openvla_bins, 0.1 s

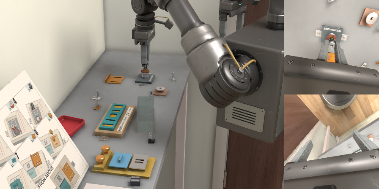R 305 -209 1624, 0 90 43, -61 34 -72, 110. L 11 -128 1714, 1 90 43, -27 42 -87, 18. Base. Camera 1562, -1 -90 -43

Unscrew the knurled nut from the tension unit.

128 128 128 128 128 128 255 128 128 128 128 90 110 0 128 128 128
